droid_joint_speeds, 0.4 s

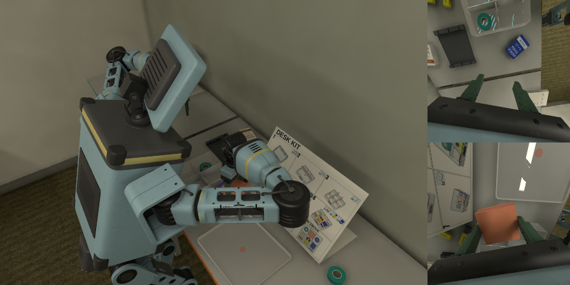R joints 118 44 -95 134 -88 86 -21, 343 -154 122, -1 0 -100, -94 -35 1, 75. L joints 147 63 -104 135 -67 92 135, 329 256 233, -1 0 -100, -91 42 1, 63. Torso joints 442. Base. Camera -100 -811 1012, 37 67 -65, 85 -53 -6

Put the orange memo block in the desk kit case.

[-0.04, -0.78, 0.03, -0.38, 0.00, -0.03, 0.90, 0.40, 0.00, 0.00, 0.00, 0.00, 0.00, 0.00, 0.00, 0.42, 0.000, 0.000, 0.000, 0.000]
